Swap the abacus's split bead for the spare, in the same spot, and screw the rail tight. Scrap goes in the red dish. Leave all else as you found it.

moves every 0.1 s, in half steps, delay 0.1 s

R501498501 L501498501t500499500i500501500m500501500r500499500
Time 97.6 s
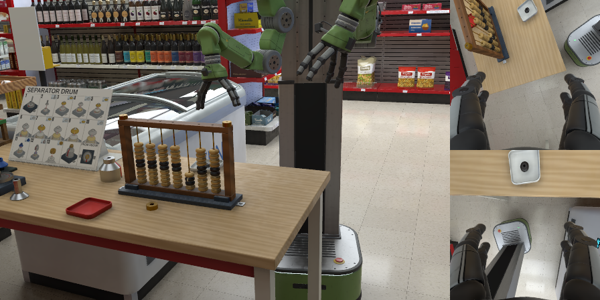C518 R486594690507598484407512535126t518426647i518574647m482574647r482426647e537564744 L562557594456590503567530568126t518574647i518426647m482426647r482574647e610533660

R509494490496486504500t500506500i500494500m500494500r500506500 L510498504487518497500t500494500i500506500m500506500r500494500
R518486471488466511500t500512500i500489500m500489500r500511500 L523498507466548494500t500488500i500512500m500512500r500488500
R526480459484454515500t500511500i500489500m500489500r500511500 L530500511454568491500t500489500i500512500m500512500r500488500
R530478454484448518500t500509499i500489499m500489499r500510499 L533500511452574487500t500491500i500511500m500511500r500489500
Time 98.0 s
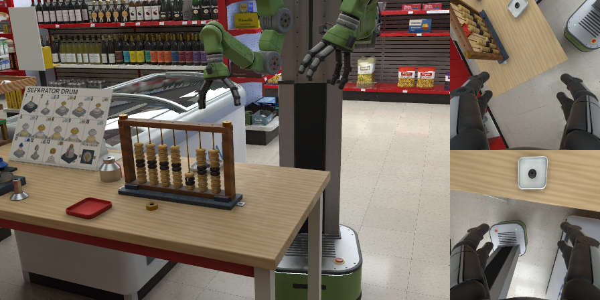C518 R489592685505598480402509520114t518435647i518565647m482565647r482435647e537565744 L565557595459591498581537546114t518565647i518435647m482435647r482565647e610534662

R531478450483446519500t500506500i500489500m500489500r500511500 L532500512454574483500t500494500i500511500m500511500r500489500
R528478447483446522500t500505500i500489500m500489500r500511500 L529500515455576481500t500495500i500511500m500511500r500489500
R529476446483446522500t500506500i500488500m500488500r500512500 L529502518456576480500t500495500i500511500m500511500r500489500
R529476446483446525500t500507500i500489500m500489500r500511500 L529502518456576477500t500493500i500511500m500511500r500489500
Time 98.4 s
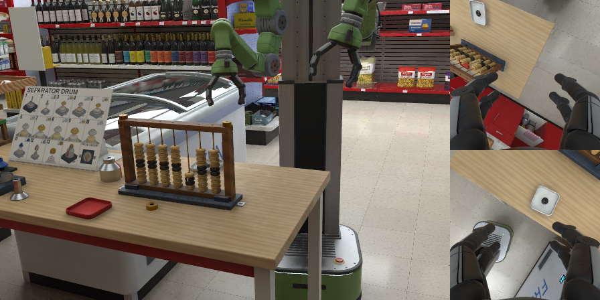C518 R495588674500595470402493480093t518443647i518552647m482552647r482448647e536567745 L572558597466593487593532484092t518557647i518448647m482448647r482552647e612537669

R529476446485448526500t500508500i500489500m500489500r500511500 L530504521459576474500t500492500i500511500m500511500r500489500
R531474444486448528500t500508500i500488500m500488500r500512500 L531504522461576471500t500491500i500512500m500512500r500488500
R531472444486450528500t500508500i500488500m500488500r500512500 L533506526463576470500t500491500i500512500m500512500r500488500
R531472444486450531500t500509500i500488500m500488500r500512500 L534508525463574467500t500491500i500512500m500512500r500488500
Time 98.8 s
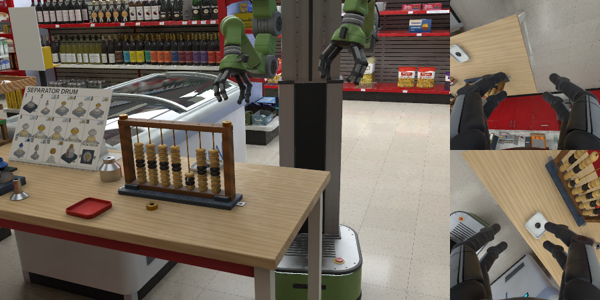C518 R501583661495591459421472446070t518453647i518539647m482539647r482461647e533569744 L578559601474593475571502430069t518547647i518461647m482461647r482539647e614540678

R531474444488450532500t500509500i500489500m500489500r500511500 L536510526465574464500t500492500i500511500m500511500r500489500
R532472443488452532500t500511500i500495500m500495500r500505500 L536512526467574462500t500490500i500506500m500506500r500494500
R533472444488454535500t500512500i500496500m500496500r500504500 L537514528468574461500t500488500i500504500m500504500r500496500
R533472444489454536500t500505500 L540516527471572458500t500495499
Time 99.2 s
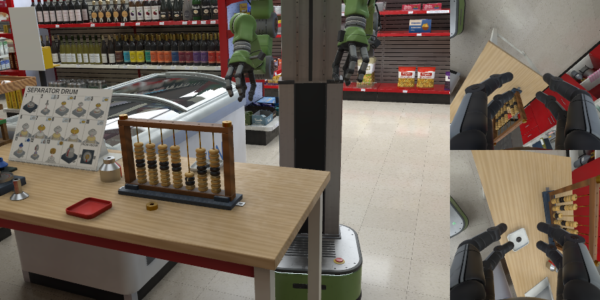C518 R507577648491585449453451426047t518465647i518528647m482528647r482472647e531569740 L586561606481591463521467408047t518535647i518472647m482472647r482528647e617545689

R533472444491454537500t500510498i500482495m500482495r500519495 L543516527473572455500t500490497i500517495m500517495r500483495
R535468443491456537500t500503500i500499500m500499500r500501500 L544516526475572453500t500497500i500501500m500501500r500499500
R536470444491458537500t500507499i500492498m500492498r500508498 L545518524475570453500t500494499i500507498m500507498r500493498
R536470447492460539500t500500501i500508502m500508502r500492502e500502484 L547518523477570450500t500500501i500492502m500492502r500508502e524510564
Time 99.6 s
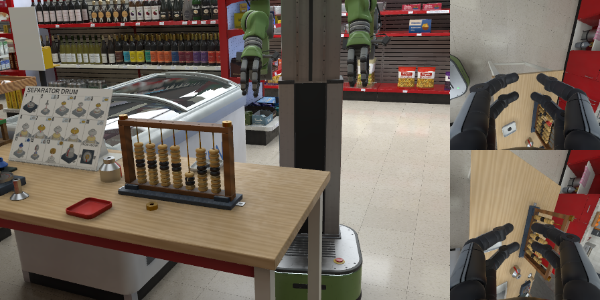C518 R515571636487579440495439421030t518474646i518520645m482520645r482480645e530569734 L595564611489588453460453421030t518526646i518480645m482480645r482520645e621549701

R537472450492462539500e505494473 L548516521477568448500
R534474453494464537500e507494471 L549516520478566446500t500501501
R525480466496474526500e506498478 L538514515485548460500
R510488485498488511500e504498490 L517506507
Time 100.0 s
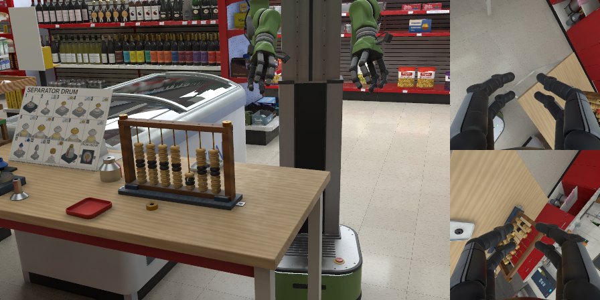C518 R522565624483572432533439428035t518474647i518525647m482525647r482475647e531568728 L605568615496582444414468459036t518526646i518475647m482474647r482525647e626551715

R501498499e500498500 L503500503498504496500
L499498501
hold
hold
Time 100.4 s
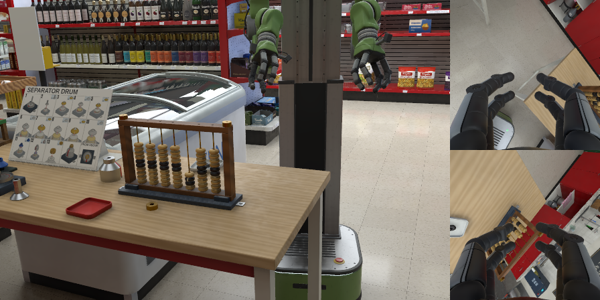C518 R523565623483571432536440429036t518474647i518526647m482526647r482474647e531567727 L606568615496582443411471464036t518526647i518474647m482474647r482526647e627551718

hold
R500496506 L502496504
hold
hold
L500500503
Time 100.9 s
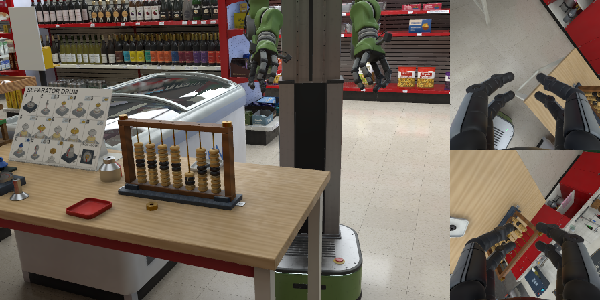C518 R523564624483571431536440429036t518474647i518526647m482526647r482474647e531567727 L607568615496582442411471464036t518526647i518474647m482474647r482526647e627551718

B501497499
B505490497
B510480494
B515470490
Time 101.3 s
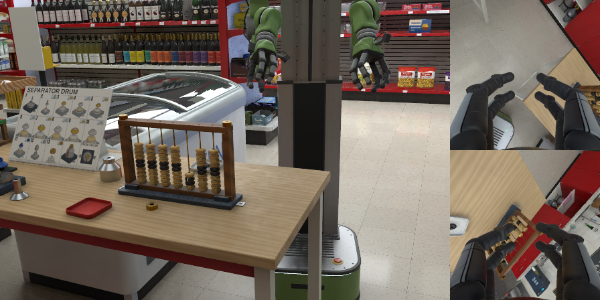C518 R520564624483571432536440429036t518474647i518526647m482526647r482474647e529567727 L604568615496582442411470464036t518526647i518474647m482474647r482526647e625551717

B518461487
B522454484
B525447483
B527443481
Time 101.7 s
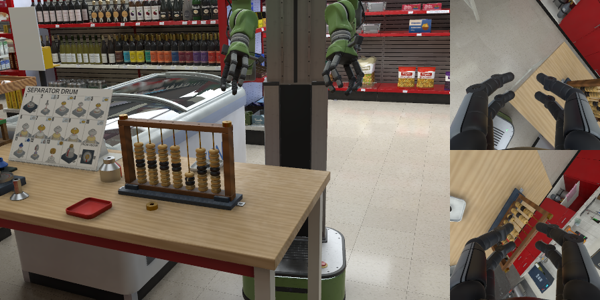C518 R495564621480571432533440427036t518474647i518526647m482526647r482474647e512567724 L579568608494582443410471468036t518526647i518474647m482474647r482526647e607551711

B528440480
B529438479
B529438480
B528441481
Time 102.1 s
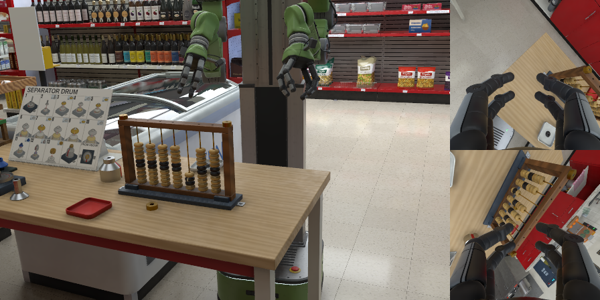C518 R461564619476571434529440425036t518474647i518526647m482526647r482474647e484567721 L543568601490582443408471473036t518526647i518474647m482474647r482526647e578551702

B526445482
B524450483
B521457485
B517465488
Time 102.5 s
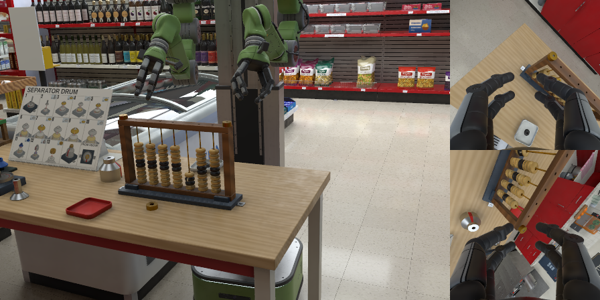C518 R428565619473571435524440424036t518474647i518526647m482526647r482474647e457567720 L510568597488582444407471478036t518526647i518474647m482474647r482526647e550551696

B513474492
B508483495
hold
hold
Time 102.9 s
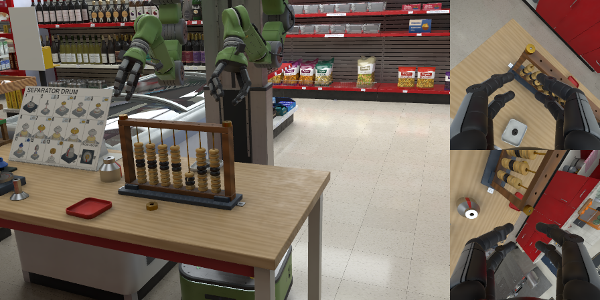C518 R415565619472571436523440423036t518474647i518526647m482526647r482474647e443567720 L496568596486582444406471480036t518526647i518474647m482474647r482526647e536551693

hold
R499502489512516481500 L504500480512516487500 B500499500
R487508472525532460500 L496500456524534473500
R482510460531544450500 L489498440532546467500
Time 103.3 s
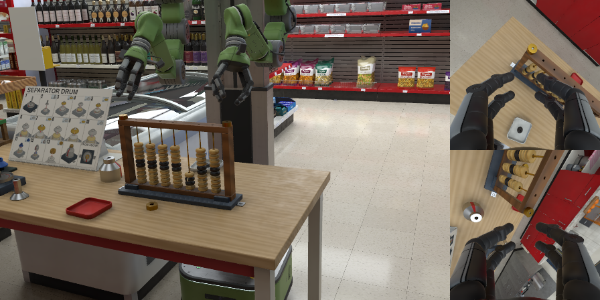C518 R416564619473577442511442419036t518474647i518526647m482526647r482474647e442566716 L498568594487585450403478486036t518526647i518474647m482474647r482526647e534550690

R483510459537552450500 L489500434535552467500
R491506462540556452500 L496498435536556471500
R498504469539556459500 L502498443535554475500
R501504477536550468500 L504498456532548483500
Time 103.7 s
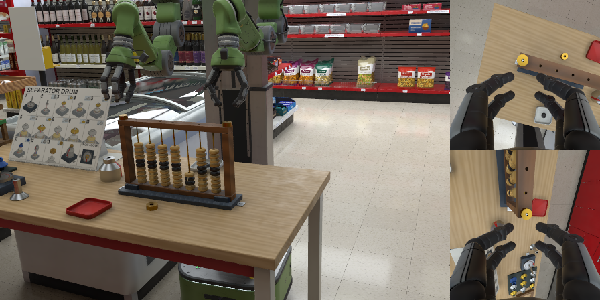C518 R412568610488596473462471412036t518474647i518526647m482526647r482474647e436553692 L495569580494597478402499521036t518526647i518474647m482474647r482526647e525536666

R502506486531542477500 L504500466526542489500
R501512493525532484500 L501504477521532492500
R499514499518522489500 L501508487515524495500
R499510501511512494500 L500506497
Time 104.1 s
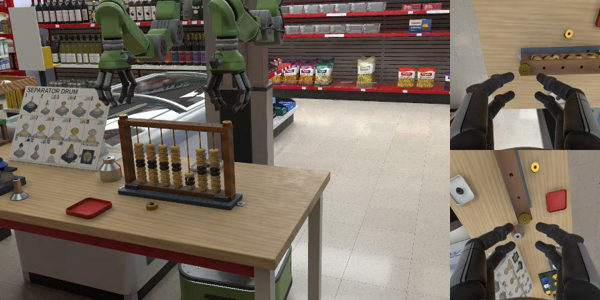C518 R413570607498600497436497424036t518474647i518526647m482526647r482474647e431539679 L496570573499600498412500548036t518526647i518474647m482474647r482526647e521522648

L500502503501504499500
hold
hold
hold
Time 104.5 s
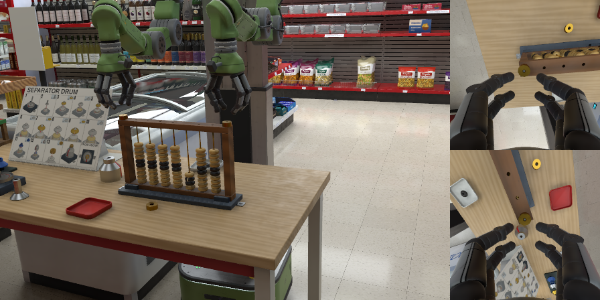C518 R413571607500600500433500426036t518474647i518526647m482526647r482474647e431536677 L496571573500600500414500551036t518526647i518474647m482474647r482526647e520520646

hold
L499500499
R500500500
hold
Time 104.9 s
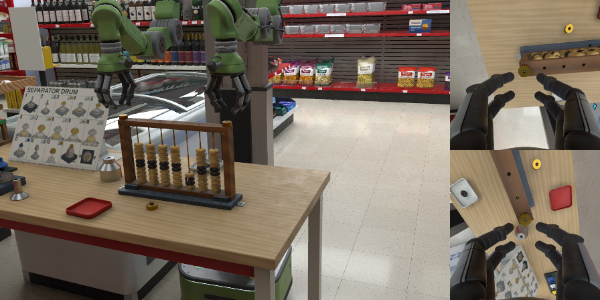C518 R413571607500600500433500426036t518474647i518526647m482526647r482474647e431536677 L496571573500600500414500551036t518526647i518474647m482474647r482526647e520520646

hold
hold
R503512505e501504501 L503514503
R504526504e502508504 L504528504
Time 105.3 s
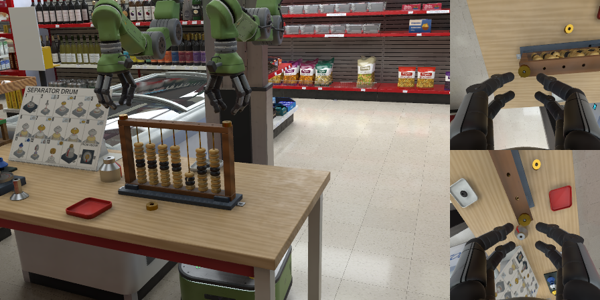C518 R413571607500600500433500426036t518474647i518526647m482526647r482474647e431536677 L496571573500600500414500551036t518526647i518474647m482474647r482526647e520520646

R503530503 L504534504
R501526501t500501500i500499500m500499500r500501500 L503528503i500501500m500501500r500499500
R500520503t500505498i500493498m500493498r500507498 L500520503t500496499i500506498m500506498r500494498
R500512503t500503500i500498500m500498500r500503500 L500512503t500498500i500502500m500502500r500498500
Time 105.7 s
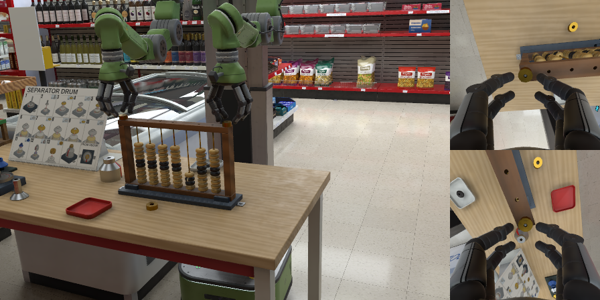C518 R413577607500600500433500426035t518474647i518526647m482526647r482475647e431539678 L497578573500600500414500551036t518526647i518474647m482474647r482526647e520524646

R500504503t500507500i500493500m500493500r500507500 L500506503499500501500t500493500i500507500m500507500r500493500
R500500503t500509501i500497501m500497501r500503501 Lt500493501i500506501m500506501r500494501
Rt500504500i500496500m500496500r500504500 Lt500495499i500508498m500508498r500492498
Rt500499500i500501500m500495500r500505500 Lt500489496i500517494m500516494r500484494
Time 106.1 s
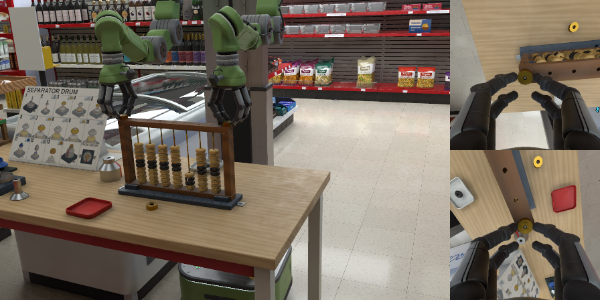C518 R413579607500600500433500426023t518482647i518521647m482520647r482481647e431540678 L497579573500600500414500551023t518519647i518480647m482481647r482519647e521525647

Rm500495500r500505500 Lt500484493i500524489m500522490r500478490
Rt500505499i500495499m500497499r500504499
Rt500512496i500485495m500489495r500511495 Lt500482493i500525490m500512495r500488495
Rt500518494i500476491m500481491r500519491
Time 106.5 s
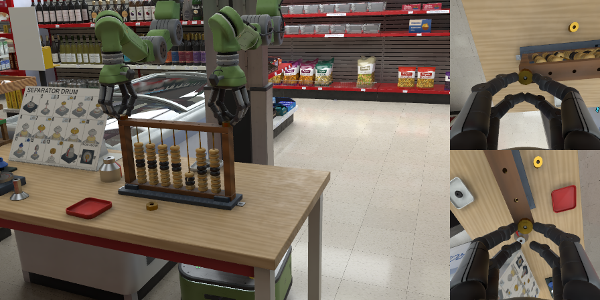C518 R413579607500600500433500426022t518482647i518520647m482515646r482486646e431540678 L497579573500600500414500551020t518518646i518482646m482494641r482506641e521525647

Rt500518492i500475489m500481491r500519490 Lt500483493
R499498501500492500500t500519492i500474489r500513494 L499496504500492500500i500525489
R496498496500450500500 L493496505500450500500
R492498491500406500500 L486498506500406500500
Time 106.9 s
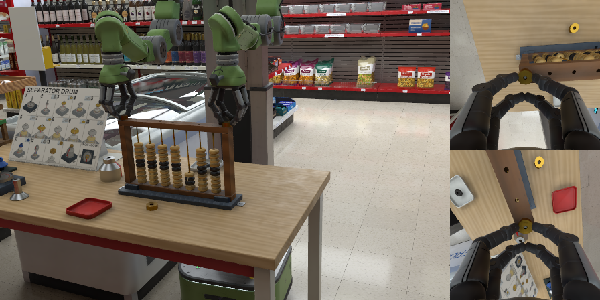C518 R413579607500600500438500421019t518484646i518519646m482506642r482495642e431540678 L496579573500600500411500545019t518518646i518482646m482494642r482506642e521525647

R494498486500384500500 L482496505500382500500
R498498485499378501500 L482496500500378500500
R503498484497378500500 L483496495500378500500
R508498485500378500500 L484496494499378501500
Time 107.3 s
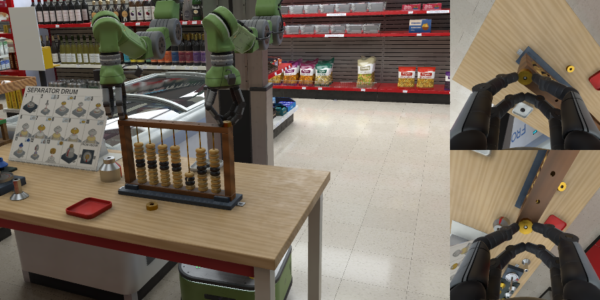C518 R412579603500600500518500402019t519484646i518519646m482506642r482495642e430536676 L493579573500600500407500463019t518518646i518482646m482494642r482506642e519529645

R513498488500378500500 L487498491499378501500
R516498491500378500500e504472490 L491498486500378500500
R518498495500378500500e507472495 L495496485500378500500
R520498499500378500500e510472498 L499496486499378501500
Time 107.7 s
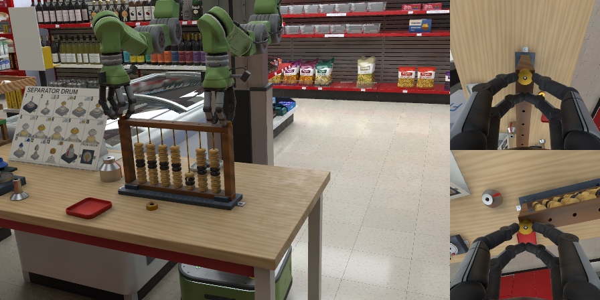C518 R414579600500600500588500452019t518484646i518519646m482506642r482495642e431531674 L490579570500600500471500404019t518517646i518482646m482494642r482506642e517532642

R521498503500378500500 L505496486499378501500
R522498509500378500500 L508496485500378500500
R521498513500378500500 L511496488500378500500
R518498516500378500500 L514496491500378500500
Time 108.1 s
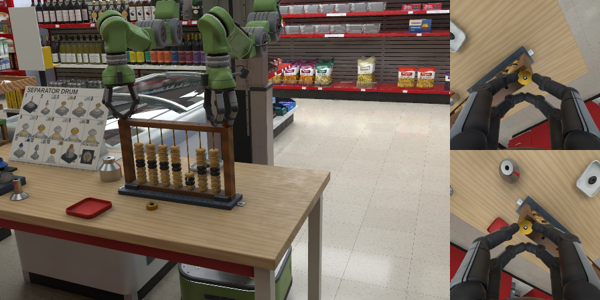C518 R418579599500600500592500539019t518484647i518519646m482506642r482495642e433526675 L491579566500600500556500417019t518517646i518482646m482494642r482506642e516534638

R514498520500378500500 L515496495500378500500
R511498523501378501500 L518496497500378500500
R507498525501378501500 L519496503500378500500
R502498525500380500500e501502514 L519496506500378500500e505506497
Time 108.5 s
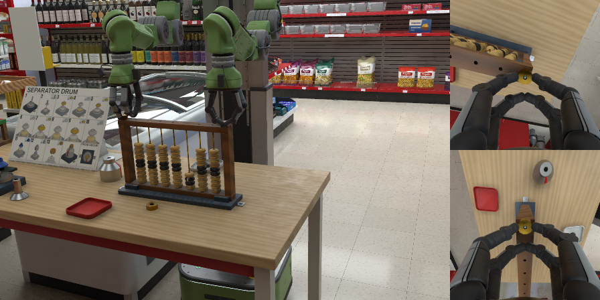C518 R421579602500600500527500596019t518483647i518518646m482506642r482495642e435524678 L494579564500600500600500493019t518517646i518482646m482494642r482506642e517536636

R496498526500380500500e499504513 L518496510500378500500e509510502
R492498525500378500500 L515496513500378500500e507516501
R487498523501378501500e495500509 L512498516500378500500e501508499
R486498519501378501500 L510496519500378500500
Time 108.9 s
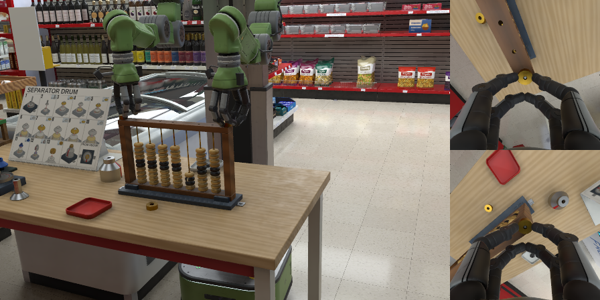C518 R421579606500600499442501581019t519483647i518518646m482506642r482495642e435523682 L498579566500600500568501573019t518518646i518482646m482494642r482506642e519539637

R481498515500378500500e493502502 L506496521500378500500e503506505
R481498512500388500500t500514494i500481493m500491496r500509496e492508501 L503498521501386501500t500487495i500519492m500509496r500491496e502506510
R488498508499430501500t500505498i500493498m500497499r500503499e494506498 L501498514500428500500t500496499i500507498m500503499r500497499e499502504
R493498505500474500500t500499500i500501500m500501500r500499500e498502496 L499496507500474500500t500501500i500499500m500499500r500501500e501500499
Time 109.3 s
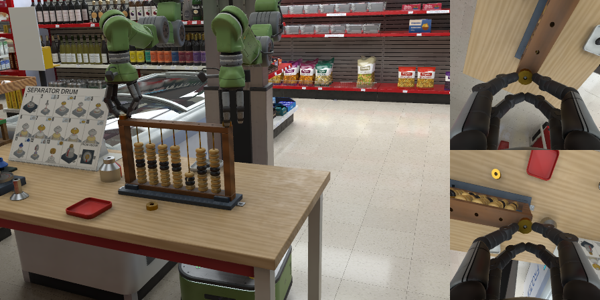C518 R418578608500600500401500512020t519483647i518519647m482506642r482495642e434524684 L499579569499600500491500600020t518518646i518482646m482494642r482506642e520541640

R497498503500496500500t500499500i500501500m500501500r500499500 L499498504500496500500t500501500m500499500r500501500
Rt500499500i500502500m500502500r500498500 Lt500501500i500498500m500498500r500502500
Rt500499500i500502500m500502500r500498500 Lt500502500i500498500m500498500r500502500
Rt500495500i500505500m500507501r500492501 Lt500505500i500495500m500492501r500508501
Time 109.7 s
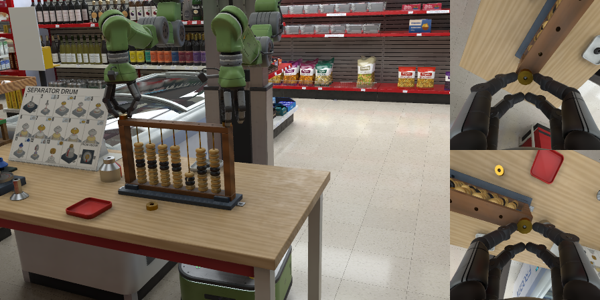C518 R417578608500600500400500507024t519480647i518520647m482508643r482493643e434524684 L499579569500600500487500599024t518520647i518480647m482492643r482508643e520542640

Rt500493499i500506500m500512503r500487503 Lt500506500i500495500m500487503r500513503
Rt500495499i500503500m500513503r500486503 Lt500503500m500487503r500513503
Rt500499500m500510503 Lm500490503r500510503
Rm500506501r500494501
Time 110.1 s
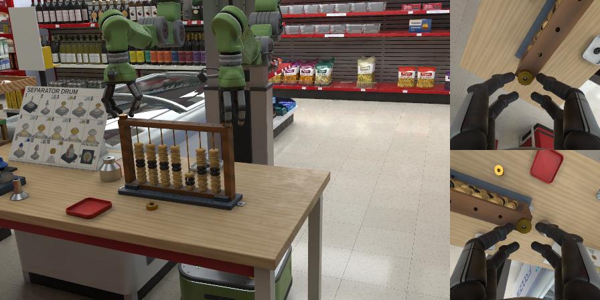C518 R417578608500600500400500507035t519474647i518525647m482520645r482480645e434524684 L499579569500600500487500599034t518526647i518475647m482480645r482520645e520542640

Lm500497501r500503501
Rr500498501 Lm500498500r500502500
Rm500501501
Lm500499500r500501500
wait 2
L502496504
hold
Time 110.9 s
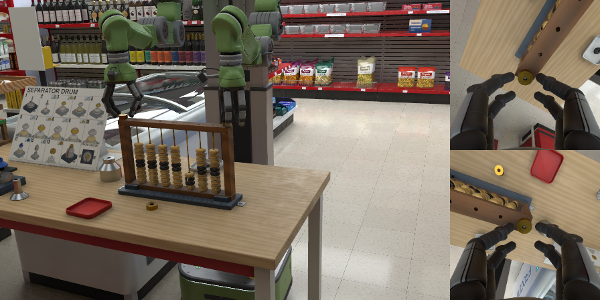C518 R417578608500600500400500507034t519475647i518525647m482525647r482475647e434524684 L499579569500600500487500599034t518525647i518475647m482475646r482525646e520542640

L502496504
hold
hold
hold
R507500501500548500500 L500498497500550500500
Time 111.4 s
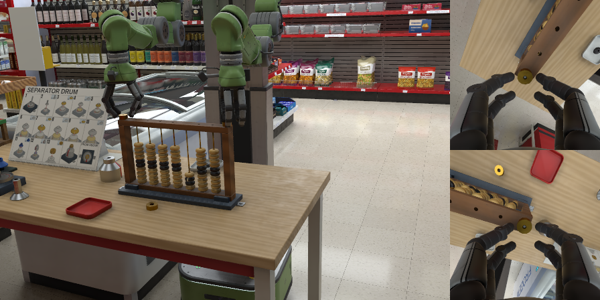C518 R417578608500600500400500507034t519475647i518525647m482525647r482475647e434524684 L499579570500600500487500599034t518525647i518475647m482475646r482525646e520542640

R515500498500598500500 L499498489500600500500
R518498495500620500500 L495498485500620500500
R515498492500622500500 L492498485500622500500
R511500488500622500500 L488496489499622499500
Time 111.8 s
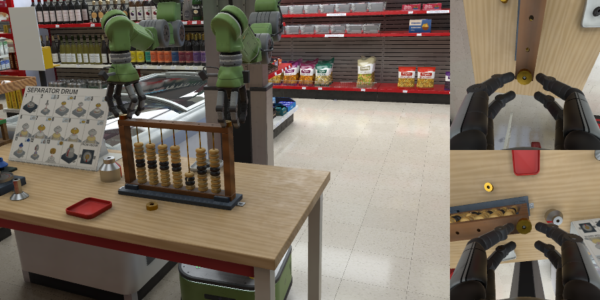C518 R419578607500600500420500560034t519475647i518525647m482525647r482475647e434527683 L498579567500600500543500590034t518525647i518475647m482475646r482525646e520539638

R508498485500622500500 L485496492497622500500
R505498486500622500500 L484498497499620501500
R500498484500622500500 L483498501500622500500
R495498485500622500500 L482496505499622499500
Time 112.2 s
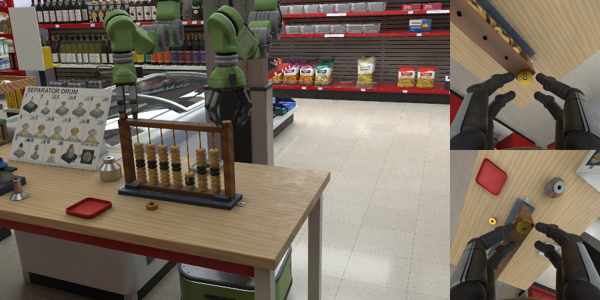C518 R421579604500600500497500600034t519475647i518525647m482525647r482475647e435531679 L496579565500600500597500523034t518525647i518475647m482475646r482525646e518534637

R492498488500622500500 L482498508500622500500e490476502
R488498489499622501500 L484498512500620500500e493478505
R485498492499622501500 L487498515500622500500e493482507
R484500497499622499500 L491500519500622500500e496488510
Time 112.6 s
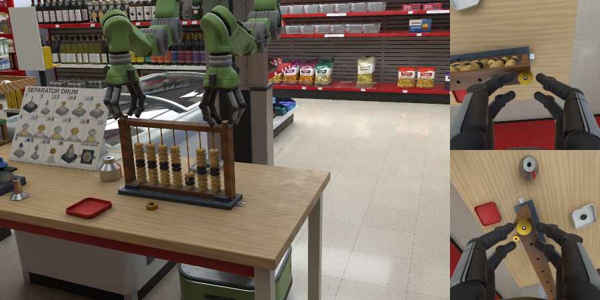C518 R420578600500600500576500565034t519475647i518525647m482525647r482475647e434534675 L492579566500600500579500438034t518525647i518475647m482475646r482525646e516530638

R482498500499622499500 L493498520499622501500e498486511
R483498504500622500500 L497498521499620501500e502486515
R483498507500620500500 L500498521500620500500
R484498512500620500500 L506498521499622499500
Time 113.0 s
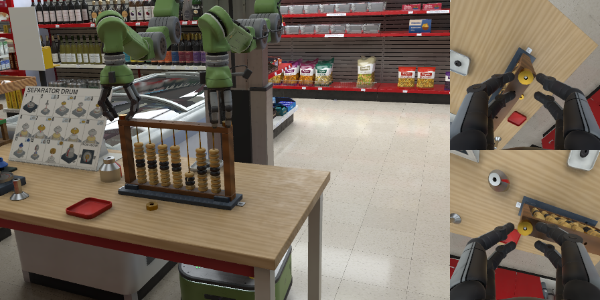C518 R416579599500600500598500481034t519475647i518525647m482525647r482475647e432537673 L490579569499600500501500400034t518525647i518475647m482475646r482525646e517528641

R485498514500622500500 L510498519500622500500
R490498518500622500500e495510506 L515498516500622500500e503492503
R493498520500622500500 L518498513500622500500
R497498521500622500500 L518498510500622500500
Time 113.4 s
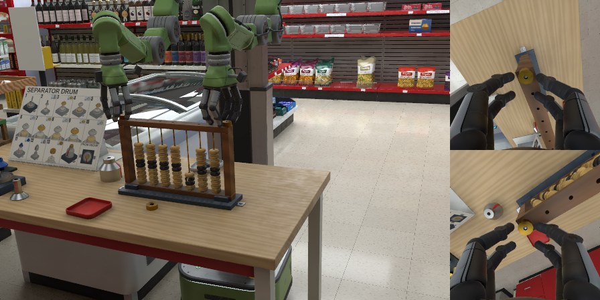C518 R413579602500600500547500412034t519475647i518525647m482525647r482475647e430540673 L492579573500600500423500437034t518525647i518475647m482475646r482525646e518525645

R503500521500620500500t500504500i500497500m500496500r500503500 L517500507500622500500t500497500i500503500m500502500r500498500
R506498521500620500500t500506500i500491500m500494500r500509500 L518500500500622500500t500491500i500509500m500508500r500492500e507494498
R508498518500614500500t500506500i500489500m500494500r500505500 L518500497500614500500t500498500i500503500m500502500r500498500
R506498511500572500500t500506500i500498500m500494500r500506500 L511498499500572500500t500494498i500509497m500508498r500492498
